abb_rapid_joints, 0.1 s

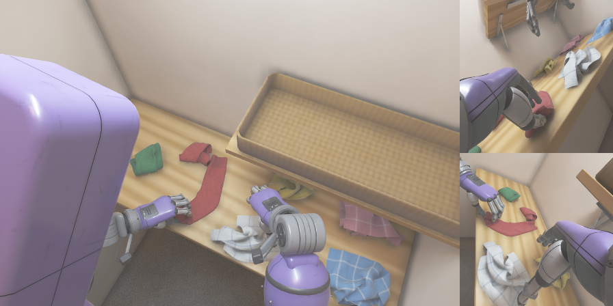R joints 23 20 -6 128 44 -97 -21, 380 -130 963, 0 0 -100, 65 76 0, 96, tips 15 -12 123, 21 106 124, 4 107 125, -13 107 122. L joints 0 44 -36 117 -15 -16 41, 336 90 829, 38 -27 -88, -73 50 -47, 23, tips 15 -27 125, 21 -65 126, 4 -66 126, -13 -66 122. Torso joints 505. Base. Camera 132 -212 1748, 42 26 -87, 44 -90 -5
T_ROB_R: MoveAbsJ [23.0,20.0,-5.9,127.9,43.9,-96.6,-20.7], vmax, fine, tool0;
T_ROB_R: g_MoveTo 96.0;
T_ROB_R: Set_thumb [15.1,-12.1,123.1];
T_ROB_R: Set_index [21.0,106.0,124.1];
T_ROB_R: Set_middle [4.0,106.5,125.3];
T_ROB_R: Set_ring [-12.5,106.7,121.6];
T_ROB_L: MoveAbsJ [0.1,43.5,-36.2,117.0,-14.6,-15.9,41.2], vmax, fine, tool0;
T_ROB_L: g_MoveTo 23.1;
T_ROB_L: Set_thumb [14.7,-27.4,124.6];
T_ROB_L: Set_index [21.2,-65.4,125.5];
T_ROB_L: Set_middle [3.8,-65.6,125.6];
T_ROB_L: Set_ring [-12.8,-65.9,121.5];
Set_torso [504.9];
Set_base [0.0,0.0,0.0];

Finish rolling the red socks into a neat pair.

T_ROB_R: Set_thumb [14.9,-12.0,123.1];
T_ROB_R: Set_index [21.1,105.6,124.3];
T_ROB_R: Set_middle [3.9,106.3,125.3];
T_ROB_R: Set_ring [-12.6,106.7,121.6];
T_ROB_L: MoveAbsJ [0.4,44.0,-36.7,117.8,-14.2,-17.1,41.0], vmax, fine, tool0;
T_ROB_L: g_MoveTo 30.9;
T_ROB_L: Set_thumb [14.7,-24.6,124.5];
T_ROB_L: Set_index [20.8,-69.1,125.5];
T_ROB_L: Set_middle [3.8,-69.3,125.6];
T_ROB_L: Set_ring [-12.8,-69.6,121.5];
Set_base [-0.1,0.1,0.0];
